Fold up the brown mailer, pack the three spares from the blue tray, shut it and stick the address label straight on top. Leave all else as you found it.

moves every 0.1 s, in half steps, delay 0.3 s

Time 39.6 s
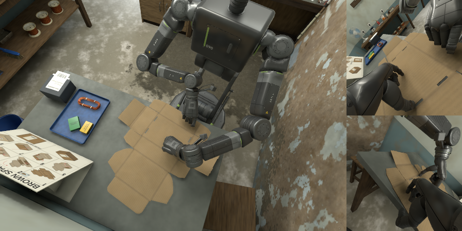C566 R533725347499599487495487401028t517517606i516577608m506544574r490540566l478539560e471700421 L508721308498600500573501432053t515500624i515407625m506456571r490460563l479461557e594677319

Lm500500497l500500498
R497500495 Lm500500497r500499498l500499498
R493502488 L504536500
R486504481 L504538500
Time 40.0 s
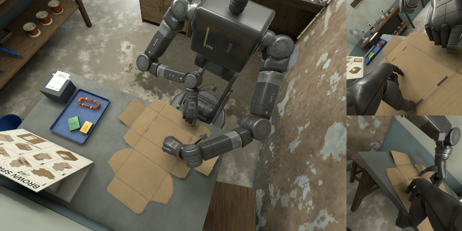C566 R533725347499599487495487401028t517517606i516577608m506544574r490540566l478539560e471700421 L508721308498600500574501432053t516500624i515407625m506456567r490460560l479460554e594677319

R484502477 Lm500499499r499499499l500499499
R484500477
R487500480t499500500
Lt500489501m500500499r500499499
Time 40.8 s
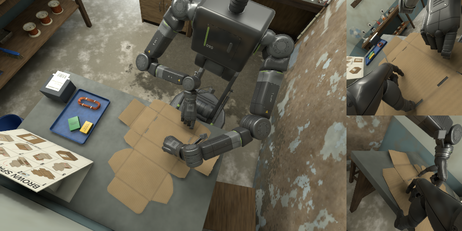C566 R531725344500599488495488401032t519513608i516577608m506544574r490540566l478539560e471699420 L508721308498600500574501432054t515500624i515408625m506455564r490458557l478458552e593677319

Rt494507497
L505538497
Rt494507497
hold
R489498486t494507496 Lm500499499
R489496486
R489492486495500503500t494507496
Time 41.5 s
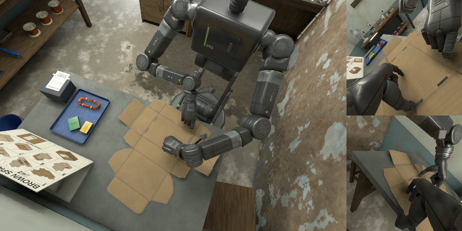C566 R532725344500599488495488401030t517515608i516577608m506544574r490540566l478539560e471699420 L508721308498600500574501432054t515500624i515408625m506455563r490457556l478458551e593677319

R488486484492500503500
R488482484489500502500t493508495
R488476484487502501500t493508494
R488470484482502502500t493509493
R488472489482500502500t495505495
R492474491482498502500t499500499
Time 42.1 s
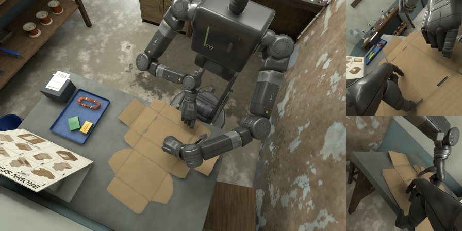C566 R532724344499599485496485401030t518515609i516577608m506544574r490540566l478539560e471699421 L508721308498600500574501432054t515500624i515408625m506454563r490457556l478458551e593677319

R495476496482498502500t504494503
R495474496484500501500t504493503
R493476493484500501500
R492476486486500500500t501498501
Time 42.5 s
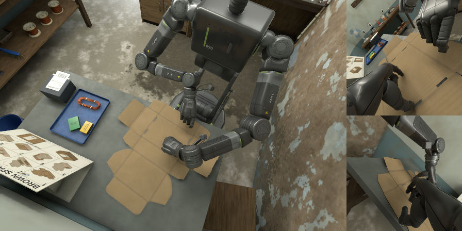C566 R530718342498596473495472404022t511524603i516577608m506544574r490540566l478539560e469699423 L507721307498600499574501432054t513500624i514408625m506454563r490457556l478458551e593677319

R493484488488500500500
R493492493
R496498498
hold
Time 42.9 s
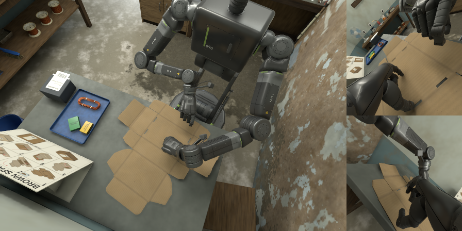C566 R529713340497592462496461408028t515517607i516577608m506544574r490540566l478539560e468699425 L507721307498600499574501432054t513500624i513408625m506454563r490457556l478458551e594677319

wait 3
R500502496
Re497496495
R500502496
hold
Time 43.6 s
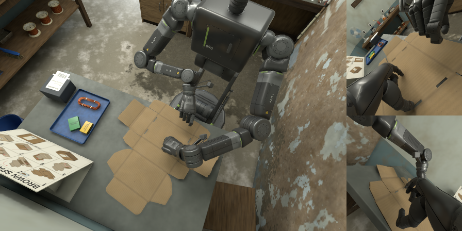C566 R528712340497591459496459409028t516517607i516577608m506544574r490540566l478539560e468699426 L507721307498600499574501432054t512500624i513408625m506454563r490457556l478458551e594677319

hold
hold
R501500502506500499500
R506502506515500498500
R512516511525500499500
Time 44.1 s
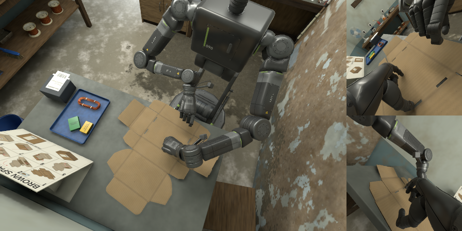C566 R529712339497591459496459409028t516517607i516577608m506544574r490540566l478539560e468699425 L507721307498600499574501432054t512500624i513408625m506454563r490457556l478458551e594677319

R514532515531500497500
R514542515533500496500
R511544514531500497500
R508542509521500499500
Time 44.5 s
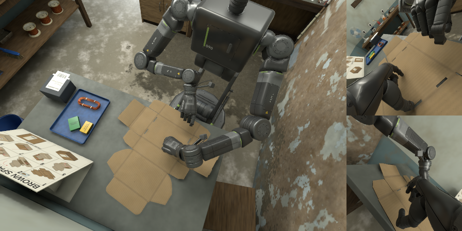C566 R530713341498595468495468405028t516517607i516577608m506544574r490540566l478539560e469699422 L507721307498600499574501432054t512500624i513408625m506454563r490457556l478458551e594677319

R503536505
R500522500
hold
hold
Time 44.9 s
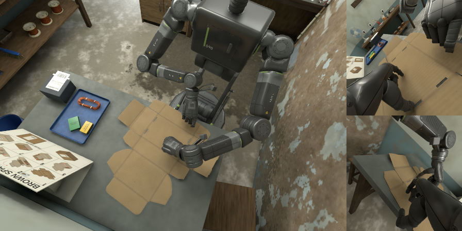C566 R533722345499599487495487401028t516517607i516577608m506544574r490540566l478539560e472700420 L507721307498600499574501432054t512500624i513408625m506454563r490457556l478458551e594677319

hold
R496502493
R489502486
R486502481
R484502477
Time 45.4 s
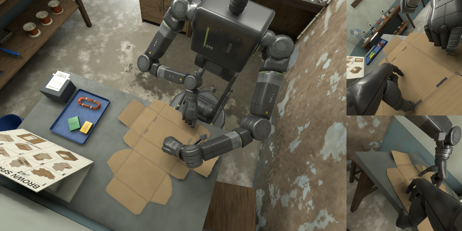C566 R533725345499599488495488401028t516517607i516577608m506544574r490540566l478539560e472701421 L507721307498600499574501432054t512500624i513408625m506454563r490457556l478458551e594677319

hold
R492504486t497504498 L506540501
R494504490t495506498
Rt495507497
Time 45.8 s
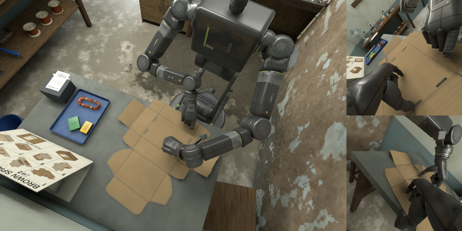C566 R532725344500599488495488401032t519513608i516577608m506544574r490540566l478539560e472700420 L507721308497600499574501433054t512500624i513408625m506454563r490457556l478458551e594677319

Rt494507497
Rt494508497
hold
Rt494508496
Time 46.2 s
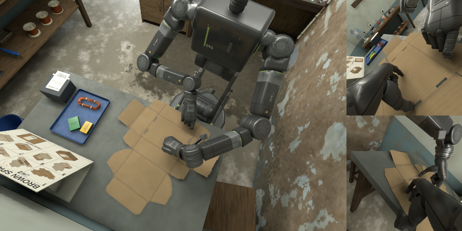C566 R532725344500599488495488401032t519513608i516577608m506544574r490540566l478539560e472700420 L507721308497600499574501433054t512500624i513408625m506454563r490457556l478458551e593677319

hold
Rt494508496
R489500486498502501500t494508495
R488498484497504502500t493508495
R488494484t493508495
R488490484494500501500
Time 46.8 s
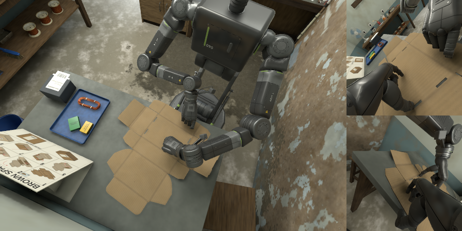C566 R532725344500599489495489401030t518515608i516577608m506544574r490540566l478539560e472700420 L507721308497600499574501433054t512500624i513408625m506454563r490457556l478458551e593677319

R488484484491500501500t493508494
R488478484487500501500
R488472484484500501500t492509493
R491472489484500501500t498502497
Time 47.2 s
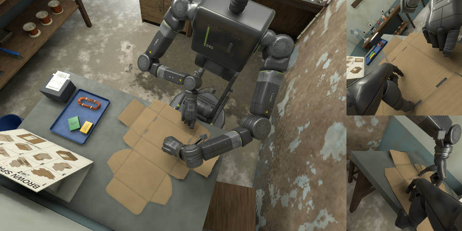C566 R532725344499599487494487401030t517516608i516577608m506544574r490540566l478539560e472700421 L507721308497600499574501432054t512500624i513408625m506454563r490457556l478458551e593677319

R497476495482500502500t504494503
R498476497482498502500t505493504
R495476496482498502500 L508538502
R491478494484500501500
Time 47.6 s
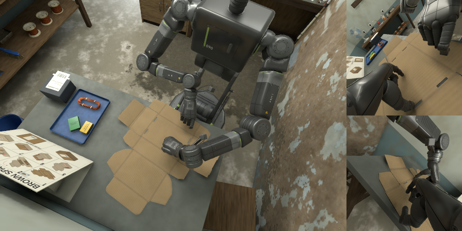C566 R530720342498597477493477403021t511525603i516577608m506544574r490540566l478539560e471700422 L507721307498600499574501432054t513500624i514408625m506454563r490457556l478458551e593677319

R491478489486500500500t501499500
R493478488487500501500 Lt503487501i502509501
R493486493491500501500
R495496496
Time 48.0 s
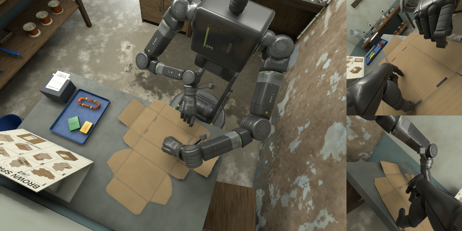C566 R530715341497594465494465407028t516518607i516577608m506544574r490540566l478539560e470700425 L507721307498600499574501432054t513500624i513408625m506454563r490457556l478458551e593677319

hold
hold
R503500501509500499500e499494487
R507502507515500498500
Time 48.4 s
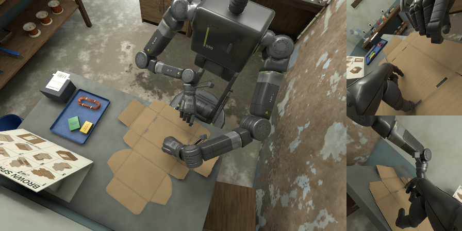C566 R529712340497591459494458409028t516517607i516577608m506544574r490540566l478539560e469700426 L507721307498600499574501432054t513500624i513408625m506454563r490457556l478458551e593677319

R513516513524500497500
R516534518531500497500
R519542519534500498500
R515544517531500497500
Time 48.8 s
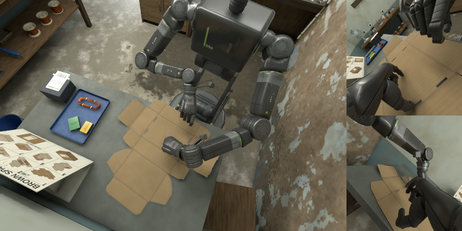C566 R529712341497593463494463407028t516517607i516577608m506544574r490540566l478539560e469699424 L507721307498600499574501432054t513500624i513408625m506454563r490457556l478458551e593677319

R509542511521498499500
R503536505509500499500e502504503
R501522502
hold
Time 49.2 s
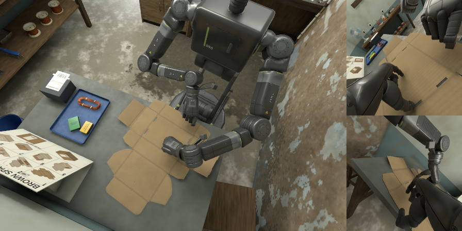C566 R533720346499599484494484401028t516517607i516577608m506544574r490540566l478539560e473701421 L507721307498600499574501432054t513500624i513408625m506454563r490457556l478458551e593677319

hold
hold
R496502493
R490504485
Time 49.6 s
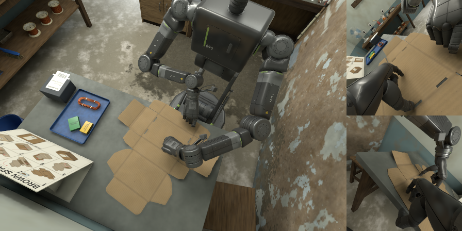C566 R534725347500599488494488401028t516517607i516577608m506544574r490540566l478539560e474701421 L507721307498600499574501432054t513500624i513408625m506454563r490457556l478458551e593677319

R485504479
R484502477
R486500481
hold
R493502488t497503499
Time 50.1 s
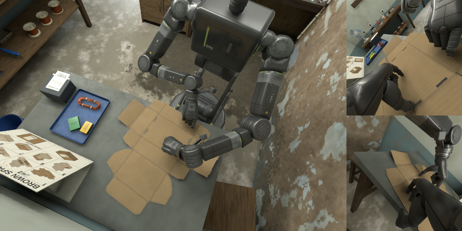C566 R533725345500599488494488401028t517517607i516577608m506544574r490540566l478539560e473701421 L507721307498600499574501432054t513500624i513408625m506454563r490457556l478458551e593677319

Rt496504498 L506540501
Rt495505498
Rt495506498
Rt495506497
Rt495507497
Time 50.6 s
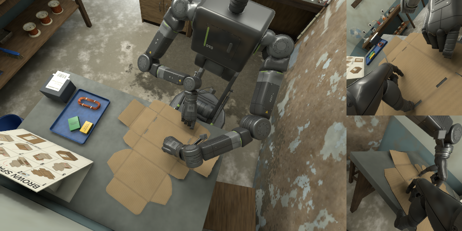C566 R532725344500599488494488401032t519514608i516577608m506544574r490540566l478539560e473700420 L507721308497600499574501432054t512500624i513408625m506454563r490457556l478458551e593677319

Rt494507497
hold
R488500489498500501500t494507496
R485498488498498504500t494507496
R485494488495498503500
R487490487494500501500
R487486487491500501500t493507495
